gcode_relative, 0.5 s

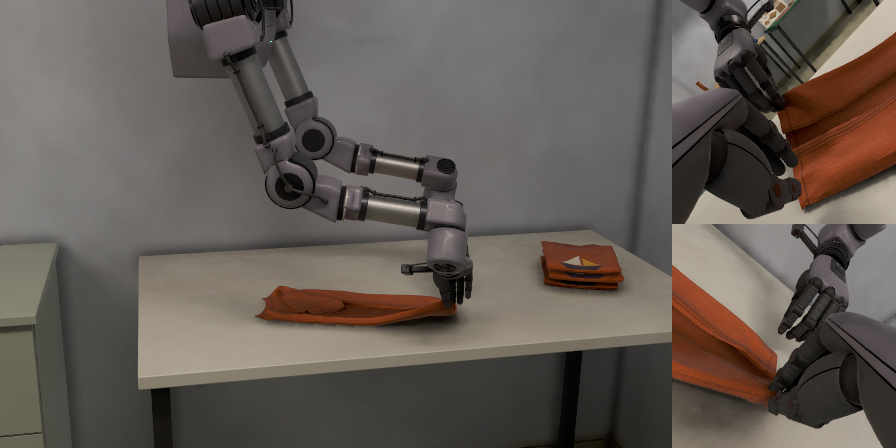R 470 -82 64, 13 27 -96, 7 96 28, 0, tips 15 41 125, 21 54 126, 5 53 127, -11 47 122, -28 48 109. L 472 67 62, 11 -25 -96, -4 97 -26, 11, tips 14 -34 124, 22 -60 127, 5 -61 127, -12 -59 122, -31 -61 110. Base. Camera 343 -1796 730, -6 96 -28, 100 7 1

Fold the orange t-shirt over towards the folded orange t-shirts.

T2 G91 G1 X4.2 Y-7.0 Z-10.1 A5.8 B3.2 C0.6 S39.2
T2 M100 (thumb) 1.5 2.6 0.2
T2 M100 (index) 0.4 -4.1 -1.0
T2 M100 (middle) 0.0 0.1 -3.0
T2 M100 (ring) -1.2 -7.7 0.2
T2 M100 (little) -1.5 -7.6 -0.5
